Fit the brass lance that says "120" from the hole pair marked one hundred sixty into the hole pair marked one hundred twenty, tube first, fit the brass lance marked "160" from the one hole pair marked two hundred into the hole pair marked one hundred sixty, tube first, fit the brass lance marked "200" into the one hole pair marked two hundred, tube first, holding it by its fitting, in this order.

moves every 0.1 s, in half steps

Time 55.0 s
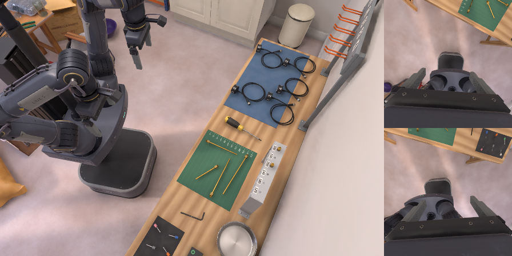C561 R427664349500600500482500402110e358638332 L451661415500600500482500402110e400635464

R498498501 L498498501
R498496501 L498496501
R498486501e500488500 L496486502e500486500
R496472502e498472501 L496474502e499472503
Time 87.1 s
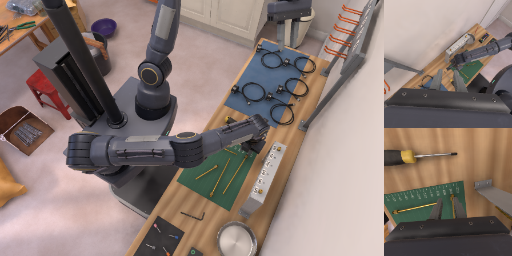C561 R556749358500600500583500444026e493661321 L569631392513583446403500478027e486600435

R499498498
hold
R497498499
hold
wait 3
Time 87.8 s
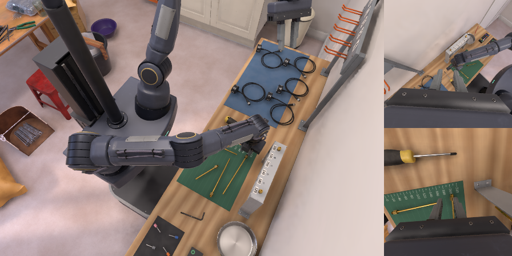C561 R556749358500600500583500444026e493661321 L569631392513583446403500478027e486600435

R496496499 L495498497
hold
hold
hold
R501504496 L497498499
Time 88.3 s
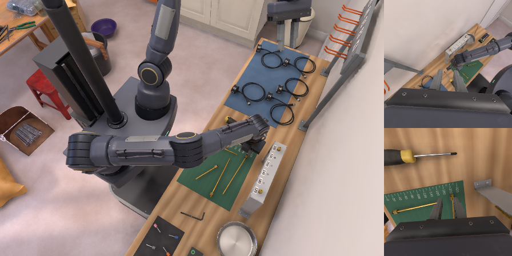C561 R556749358500600500583500444026e493661321 L569631392513583446403500478027e486600435

R504512494
R508520493
R510524492
R504524494
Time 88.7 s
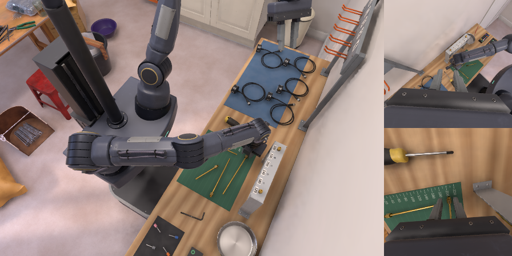C561 R558754357500600500583500444026e494665322 L569631392513583446403500478027e486600435

R501520496
R499516498
R499514498
hold
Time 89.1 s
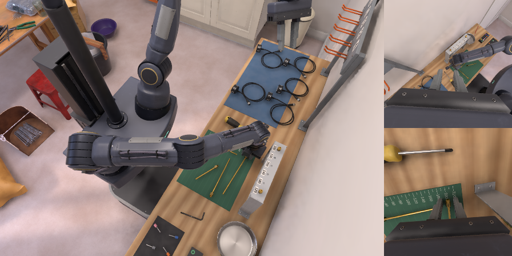C561 R558758356500600500583500444026e494668322 L569631392513583446403500478027e486600435

hold
hold
R496498501500500500473
hold
hold
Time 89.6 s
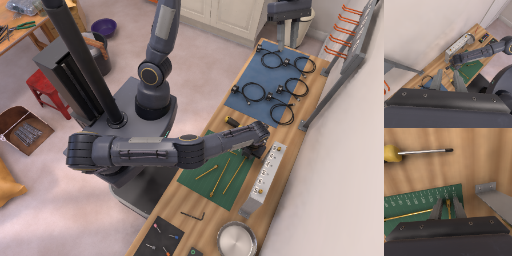C561 R558758357500600500583500444020e494668323 L569631392513583446403500478027e486600435

R497498499
hold
hold
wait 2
R494488500
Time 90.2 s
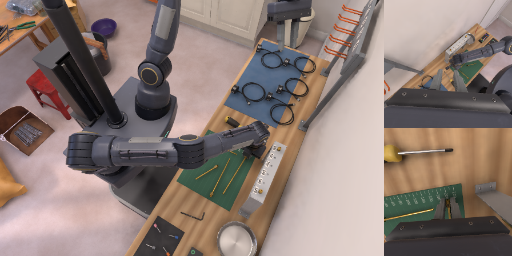C561 R558758357500600500583500444012e494668322 L569631392513583446403500478027e486600435

R489472504e496482489
R483448506505504496500e491460467
R480428503513508494500e483438451
R484418495520514491500
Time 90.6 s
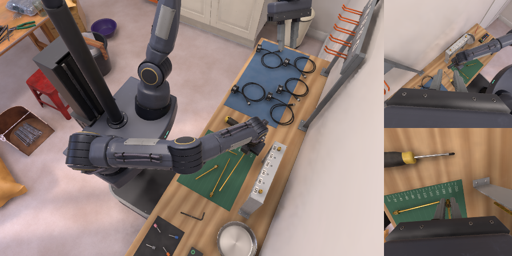C561 R555745357504600506580500440012e492659316 L569631392513583446403500478027e486600435

R489418493525516487500
R492422490527518485500
R494422487527518485500
R496420487527518485500
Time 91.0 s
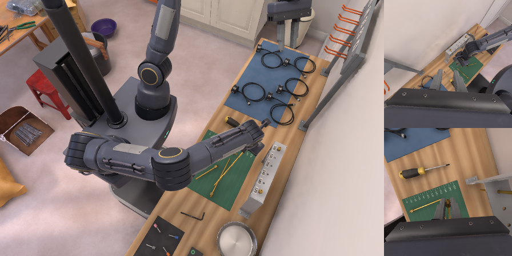C561 R554729355518595524572504430012e485645301 L569631392513583446403500478027e486600435

R496420487526518483500
R497420484523520480500e452458444
R497422486520518478500
R497420484520518478500
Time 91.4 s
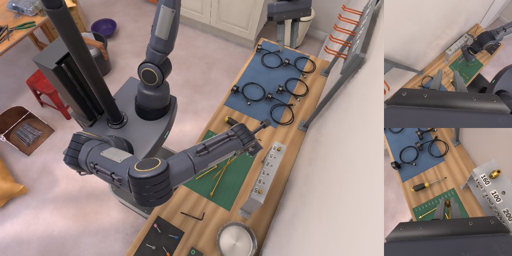C561 R554711352536586536562506422012e474635289 L569631392513583446403500478027e486600435

R499420484520518478500
R500420481520518477500
R498420482517520475500
R498420482514520474500
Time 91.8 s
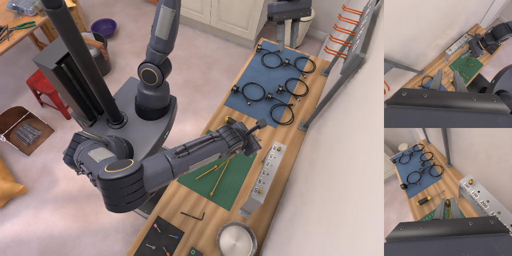C561 R554694348557572540551508414012e462625284 L569631392513583446403500478027e486600435

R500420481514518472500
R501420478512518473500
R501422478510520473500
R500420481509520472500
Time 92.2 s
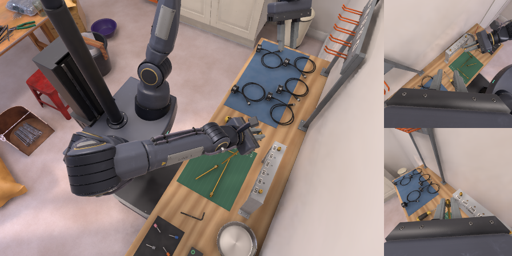C561 R555677344575555536539506408012e449612289 L569631392513583446403500478027e486600435

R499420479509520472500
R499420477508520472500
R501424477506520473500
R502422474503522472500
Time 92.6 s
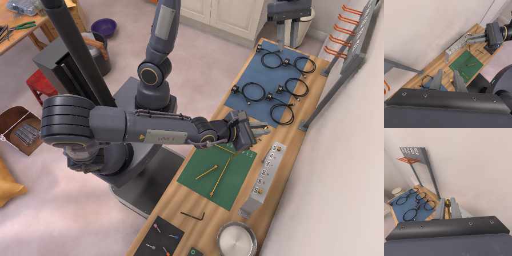C561 R555660339590536526526504404012e438600308 L569631392513583446403500478027e486600435

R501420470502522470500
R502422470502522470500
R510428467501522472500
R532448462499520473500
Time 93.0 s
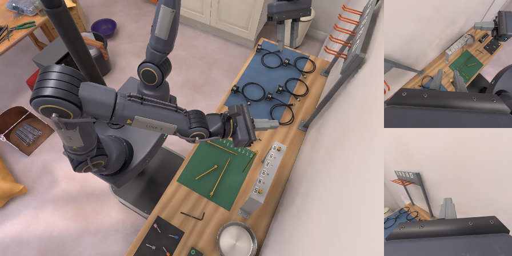C561 R558644333598515511511502401000e432596322 L569630392513583446403500478027e486600435

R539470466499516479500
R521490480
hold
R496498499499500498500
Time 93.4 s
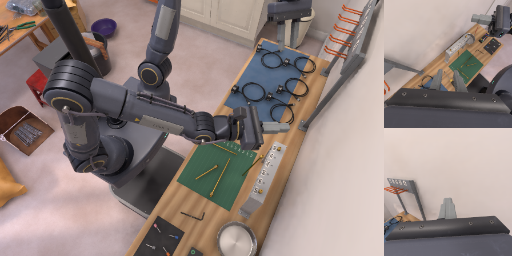C561 R562641329599508506506501400000e436597326 L569631392513583446403500478027e486600435

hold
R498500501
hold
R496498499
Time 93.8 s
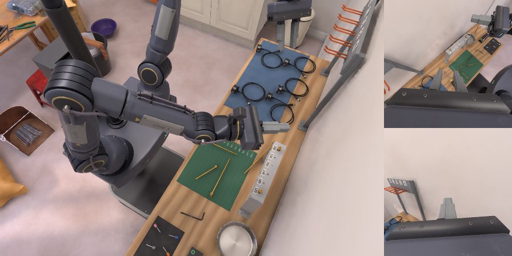C561 R562642329600508506506500400000e436597327 L569631392513583446403500478027e486600435

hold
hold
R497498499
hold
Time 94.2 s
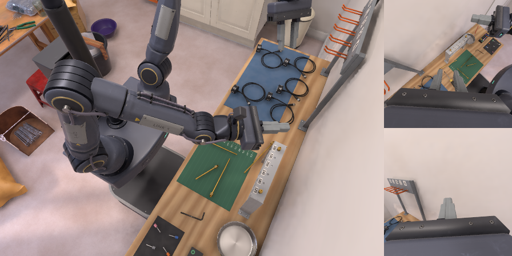C561 R562641329600508506506500400000e436597327 L569631392513583446403500478027e486600435

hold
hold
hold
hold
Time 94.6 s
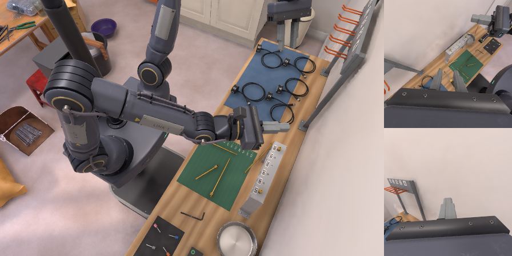C561 R562641329600508506506500400000e436597326 L569631392513583446403500478027e486600435

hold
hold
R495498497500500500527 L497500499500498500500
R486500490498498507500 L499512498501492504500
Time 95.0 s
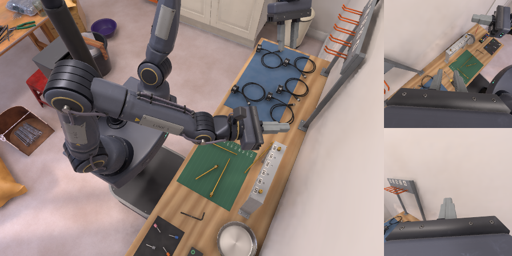C561 R562642329599509506506500400000e436597326 L569631392513583446403500476027e486600435

R477502482496496514500 L501526496503482508500
R466502469497494522500 L506548492502466512500
R458504463495492529500 L508562493503458516500
R461502465494492527500 L506558494503462514500
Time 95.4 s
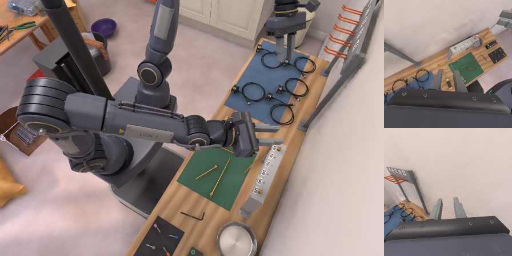C561 R555643322596526511511499401027e428596314 L571643390517586452412491453027e485600435

R470502472496494520500 L507546496504468511500
R473500477497496516500 L506538498503472509500
R474498479497496516500 L505538496503474509500
R468500475496494520500 L505546496502468512500
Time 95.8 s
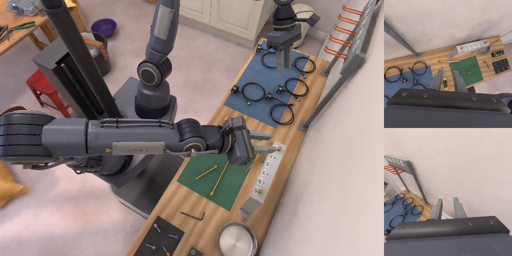C561 R549643317591539513515498401027e422598298 L573652390520588458426485435027e485600434

R459502467494492525500 L507560496503460516500
R454502463495490529500 L509568495504456518500
R452502463496490531500 L508572493504452518500
R451502460494490532500 L509578495504448520500
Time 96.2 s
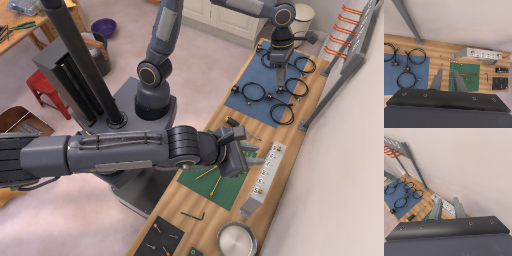C561 R540644308579559516522497403027e416602289 L575668388521592468456479413027e489601432

R448502458493490534500 L509580495505448521500
R448502458493490534500 L511578494504448520500
R448502458494490534500 L510578492504448520500
R454502463495492529500 L508578493504448520500
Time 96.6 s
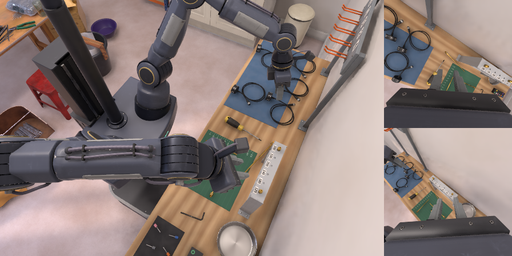C561 R528644299561578518530499405027e414602288 L578686387516596479497479402027e497603425

R465502472495494523500 L508576493504448520500
R480500484497496516500 L508576493504448520500
R489500493 L508580493504448520500
L508582491504450520500
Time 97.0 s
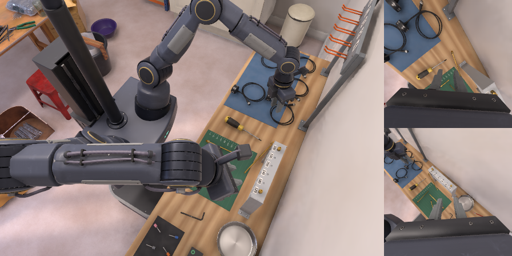C561 R525645296553583518532500405027e416603287 L580704385508599487538485409027e508609416

R498498501 L511586490502450518500
L515592487503454516500
L516596484503462514500
L517590482501472510500
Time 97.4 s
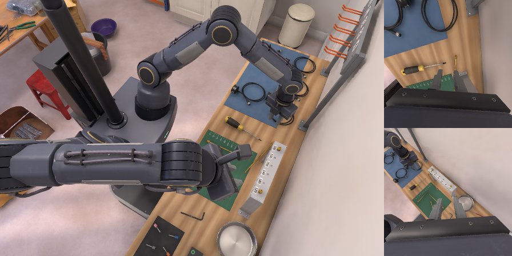C561 R525644296553583518532500405027e416603287 L584725382499600490566494425027e520620405

L520586483503480508500
L519584481501488504500
L520582478
L518564483
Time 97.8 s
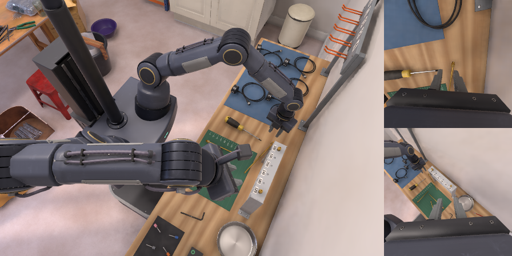C561 R525644296553583518532500405027e416602287 L589743377496600491572497430027e530635399

L511542490
L506520494
L501508497
hold
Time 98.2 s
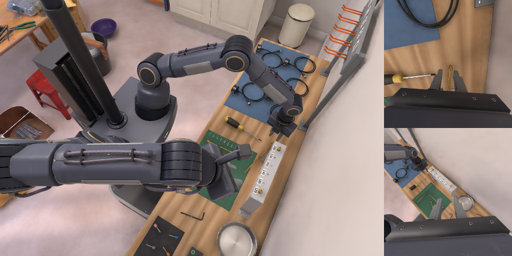C561 R525644296553583518532500405027e416602287 L590748376497600491572496430027e532640397

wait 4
L498500501
R497500503 L499500503
hold
hold
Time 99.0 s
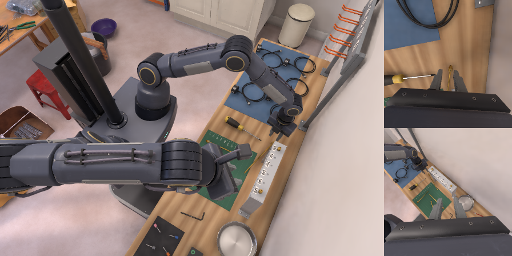C561 R525645296553583518532500405027e416602287 L590748376497600491572496430027e532640397

hold
L501506497500500500496
L502516493
L501524491
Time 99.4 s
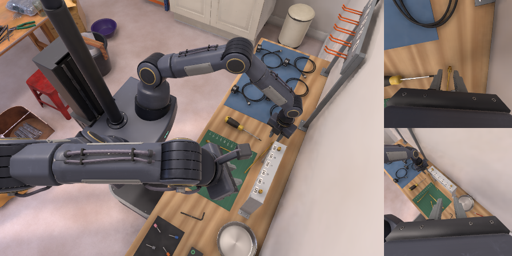C561 R525645296553583518532500405027e416602287 L591750375497600491572496430027e533642397

L503528491
L502528493
L501524497
L498520501
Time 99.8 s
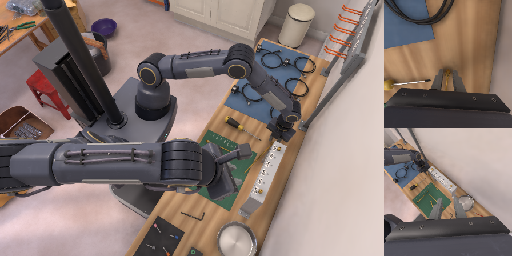C561 R525645296553583518532500405027e416602287 L591756374497600491572496430023e535647395

L498514501
L498508501
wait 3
L498498501500500500477
hold
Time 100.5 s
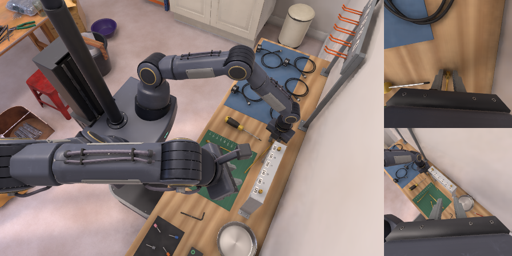C561 R525645296553583518532500405027e416602287 L591758374497600491572496430023e536649395

hold
hold
hold
hold
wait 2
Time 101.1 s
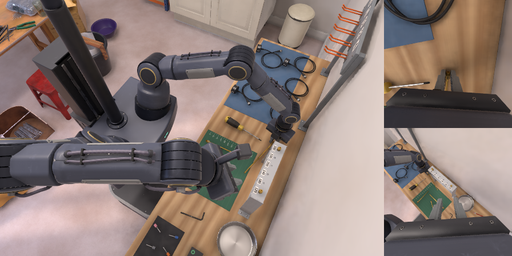C561 R525645296553583518532500405027e416602287 L591758374497600491572496430012e536649395

L496484501
L491470505
L477460518
L461454528500502500500
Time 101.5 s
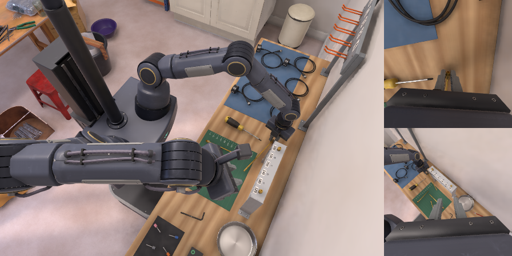C561 R525645296553583518532500405027e415602287 L589753376497600491572496430012e534643397

L452442527496508493500
L453432516491516486500
L457420498485524480500
L463414483481532475500
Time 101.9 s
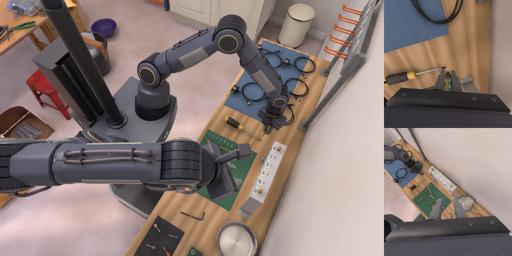C561 R525645296553583518532500405027e416602287 L580739379506599484562484423012e524625406

L465412476482536470500
L466410474481536468500
L467410471483534468500
L469408470484532465500
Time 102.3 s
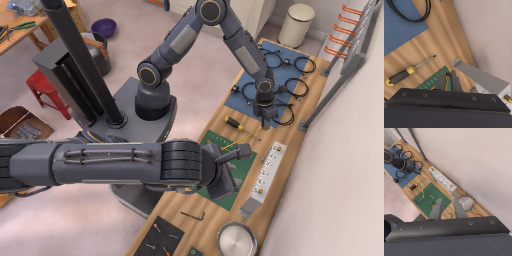C561 R525645296553583518532500405027e416602287 L572719373523592467533461414012e510611420

L470410468488532464500
L471410465489530461500
L473408463488530460500
L475406462490528459500
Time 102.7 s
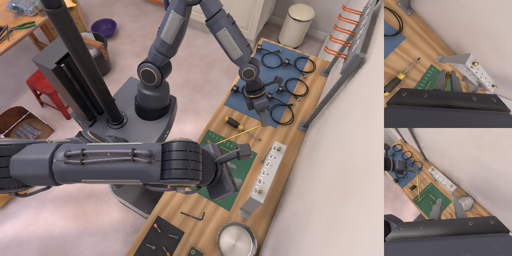C561 R525645296553583518532500405027e416603287 L566699366539579453499449414012e495603431

L476406460492526458500
L477408457494524458500
L476406455494524456500
L478406455495522455500
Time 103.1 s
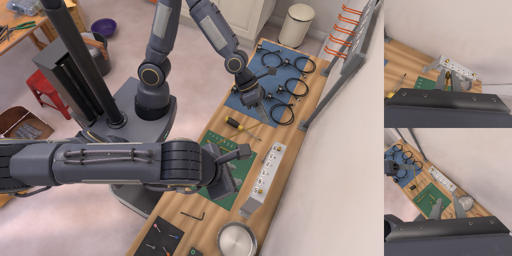C561 R525645296553583518532500405027e416603287 L561679356552562440466451420012e484600437

L480404452497518453500
L480404448498518450500
L482404447499516452500
L484406446499512452500
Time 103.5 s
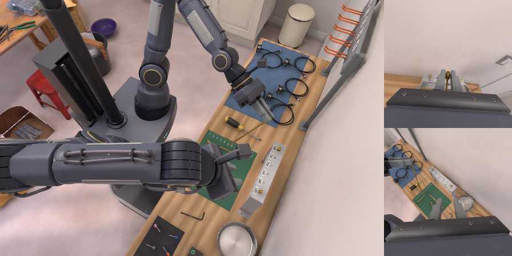C561 R525645296553583518532500405027e416603287 L558658346562540432440467427012e477599439

L491410442500510449500
L504420437500510451500
L527444436501508460500
L545472440501504470500
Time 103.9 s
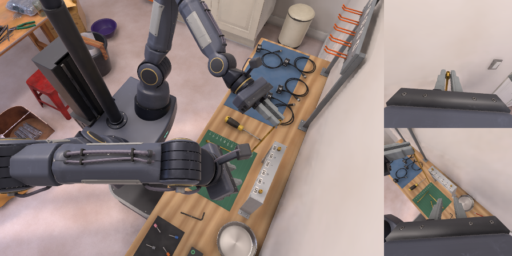C561 R525645296553583518532500405027e416603287 L559642332567518428428491431012e483600436

L549498450501502477500
L540518463501500483500
L521526482499500492500
L505524496
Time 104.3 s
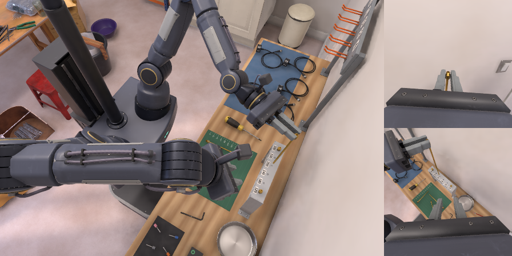C561 R525645296553583518532500405027e416602287 L568645324568509427427500432012e498604430

L496514501
L496506501
hold
hold
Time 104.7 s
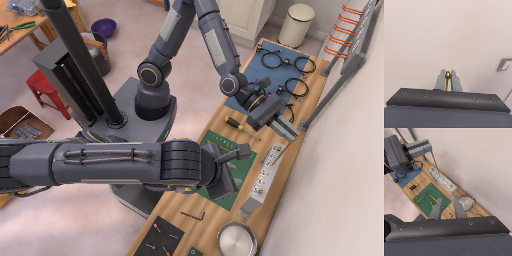C561 R525645296553583518532500405027e416602287 L568647324568509427427500432012e499605429

hold
L497500503
L495504504
L494506502
L496508501
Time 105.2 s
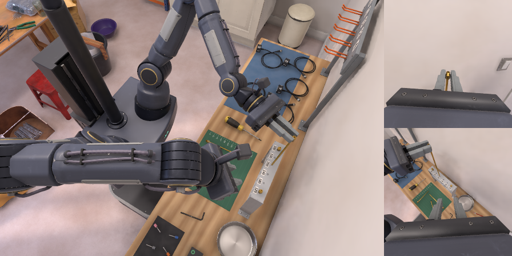C561 R525645296553583518532500405027e416603287 L568648324568509427427500432012e499605429

L496510501
L499510503
L499508503
L498508501
